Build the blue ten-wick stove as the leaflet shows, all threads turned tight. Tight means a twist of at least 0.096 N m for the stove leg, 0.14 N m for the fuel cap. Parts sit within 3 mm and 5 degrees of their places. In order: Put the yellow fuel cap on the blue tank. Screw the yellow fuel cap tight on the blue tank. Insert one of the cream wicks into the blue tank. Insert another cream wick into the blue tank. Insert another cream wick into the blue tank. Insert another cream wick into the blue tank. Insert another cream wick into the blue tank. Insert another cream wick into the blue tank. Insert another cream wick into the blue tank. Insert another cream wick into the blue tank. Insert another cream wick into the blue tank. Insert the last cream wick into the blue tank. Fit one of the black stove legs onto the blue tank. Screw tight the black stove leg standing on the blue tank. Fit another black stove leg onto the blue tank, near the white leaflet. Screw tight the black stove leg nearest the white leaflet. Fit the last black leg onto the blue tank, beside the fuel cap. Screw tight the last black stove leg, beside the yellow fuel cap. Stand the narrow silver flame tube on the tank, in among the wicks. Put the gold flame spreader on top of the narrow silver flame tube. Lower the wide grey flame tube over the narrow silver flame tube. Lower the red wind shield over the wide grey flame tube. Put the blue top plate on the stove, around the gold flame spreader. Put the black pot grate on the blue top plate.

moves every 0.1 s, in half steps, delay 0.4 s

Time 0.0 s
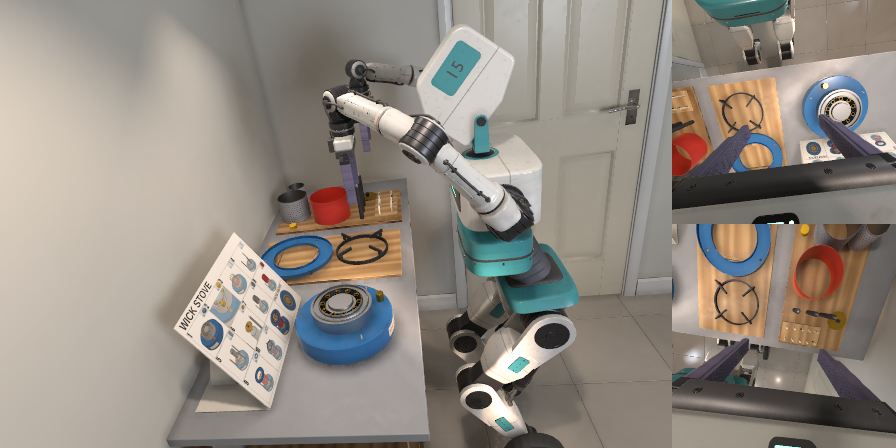C527 R507632642500600500509500600128e574591663 L490633541500600500491500400128e534584482

hold
R500496500 L500496500
R500486500e500486500 L500486500e500486500
R500470500e501470502 L500470500e500468500
R500458500e500458500 L500458500e500458500
R500450500e499454496 L500450500e501456502
R500448500e499454496 L500448500e501456504
R500454500e499456498 L500454500e501458502
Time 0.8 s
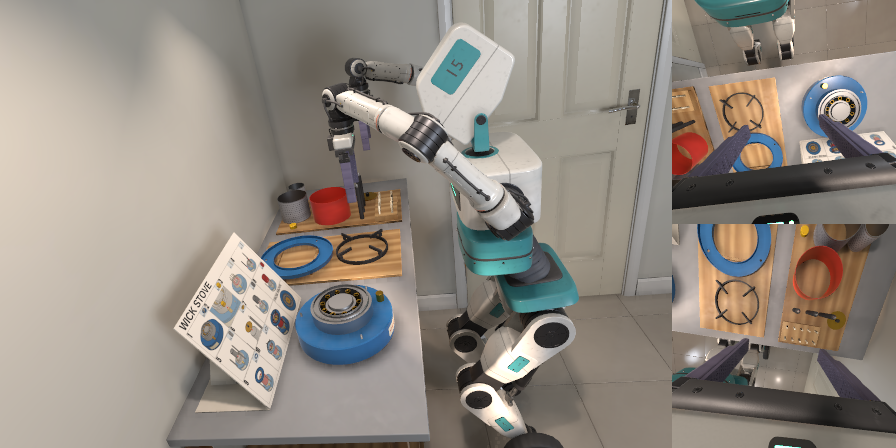C527 R506630642500600500509500600128e574590663 L490631541500600500491500400128e534583482

R500460500e500460500 L500460500e500460500
R500462500e500460500 L500462500e499460498
R500460500e500460500 L500458500e500460500
R500460500e500460500 L500460500e500460500
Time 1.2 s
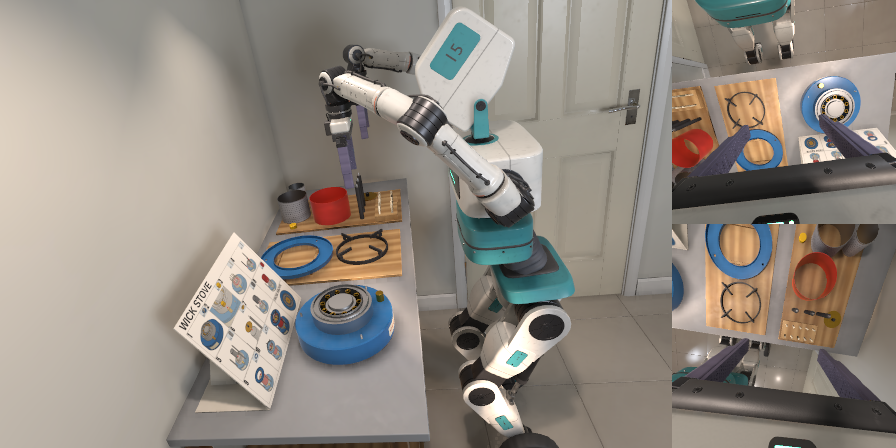C527 R507619642500600500509500600128e574580662 L490620541500600500491500400128e534573483

R500462500e500460500 L500462500e499460498
R500462500e501460502 L500462500e499460498
R500462500e501460502 L500462500e499460498
R500470500e501464504 L500472500e499460496
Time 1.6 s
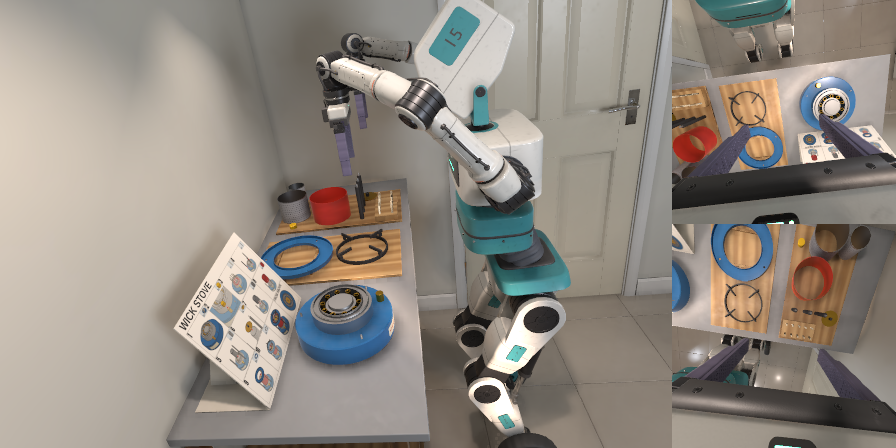C527 R507610642500600500509500600128e574571662 L490611541500600500491500400128e534564483

R500484500e502478506 L500486500e499474496
L500496500
hold
hold
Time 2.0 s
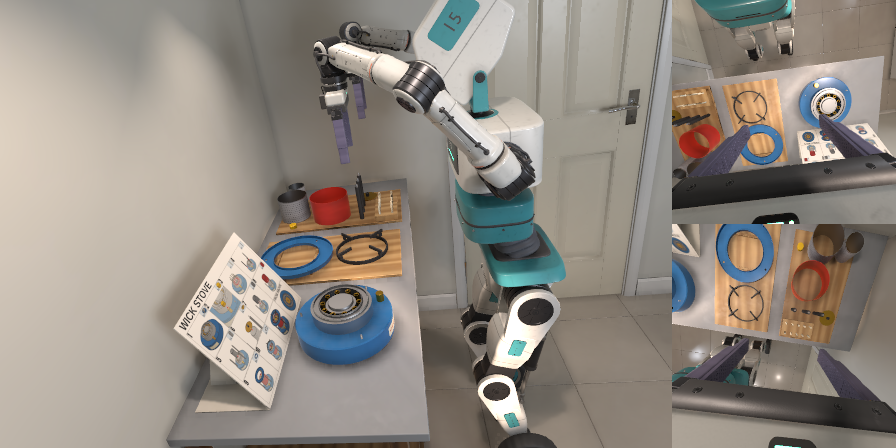C527 R507601642500600500509500600128e574560663 L490602541500600500491500400128e534553483

hold
L500498500 B500500499
B500500494
B500500486
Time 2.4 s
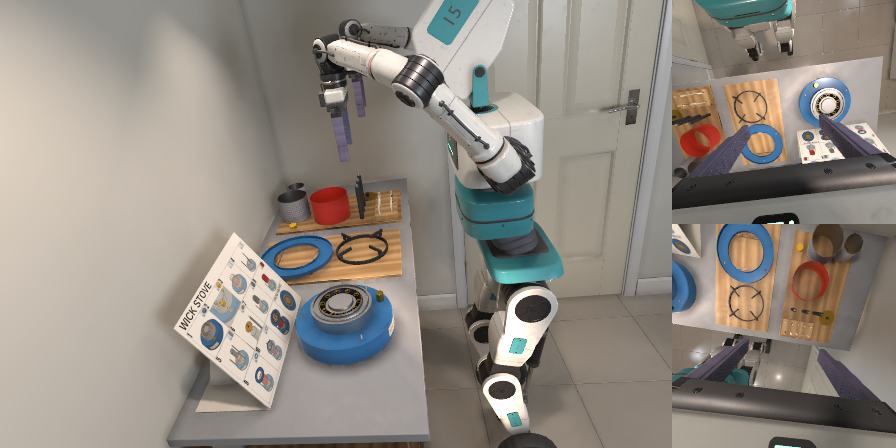C527 R507601642500600500509500600128e574559663 L490602541500600500491500400128e534552482

B500500476
R501500502 L501500502 B500500466
B500500457
R501500504 L501500502 B500500449
R503500501 B500500442
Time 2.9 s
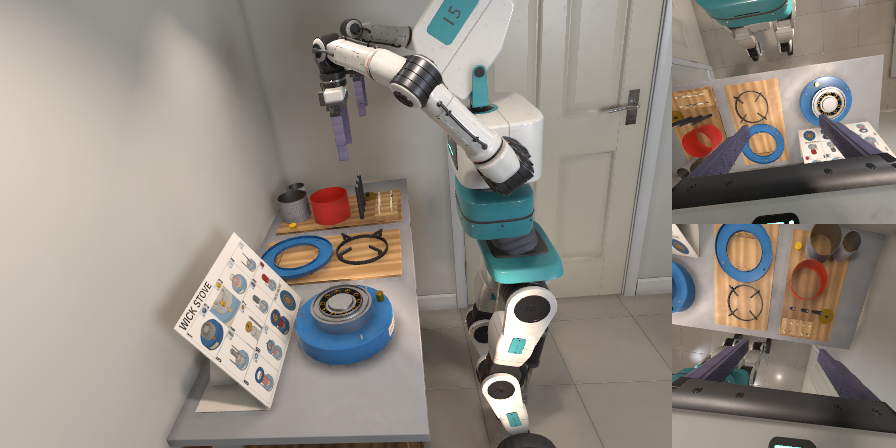C527 R509601645500600500512500599128e578559664 L490602544500600500488500401128e531552485

R503500501 L501498502 B500500435
B500500430
L501500502 B500500426
B500500423
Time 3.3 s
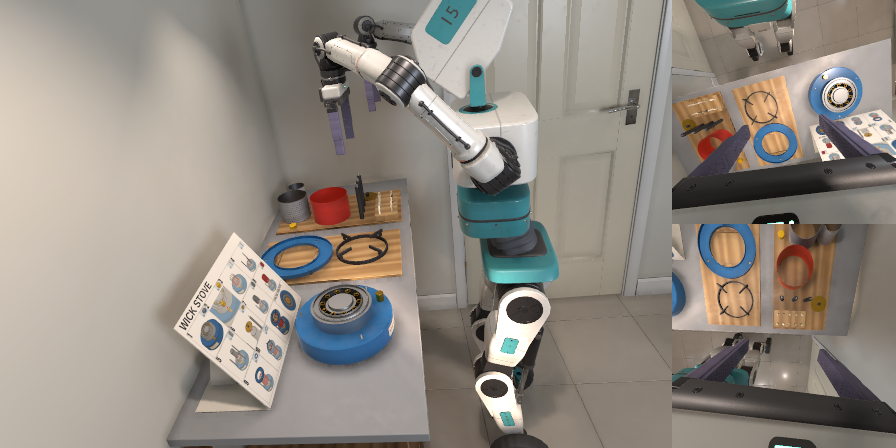C527 R524601657500600500525500597128e596559666 L490602559500600500475500403128e522552496

B500500420
B500500420
B500500420
B500500422
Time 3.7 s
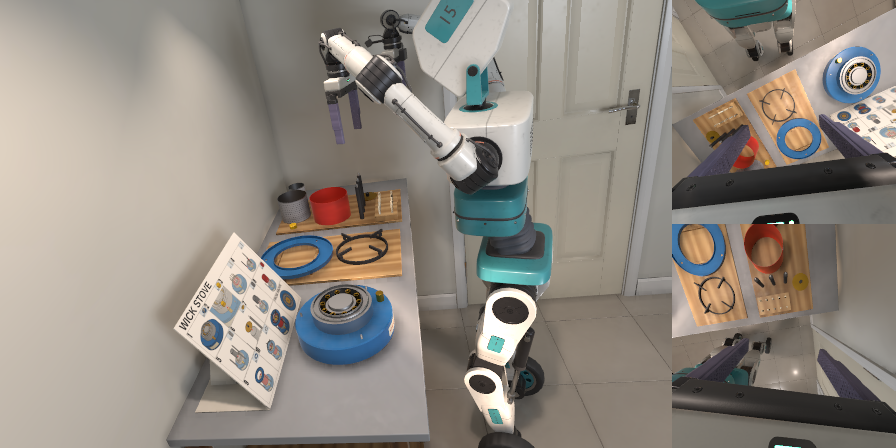C527 R545601669500600500543500590128e616560665 L494602580500600500457500410128e515552510

B500500425
B500500430
B500500435
B500500441
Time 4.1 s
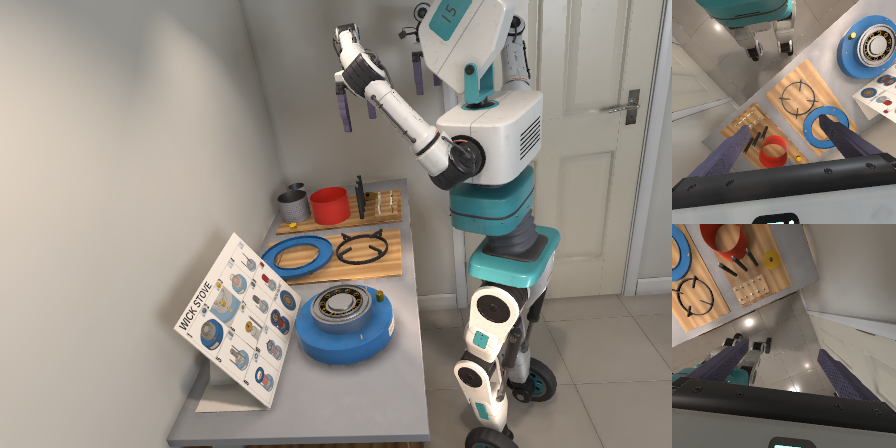C527 R576601679500600500563500577128e643560658 L505602605500600500437499423128e508552532

B500500447
L499500498 B500500455
B500500464
R497500499 B500500474
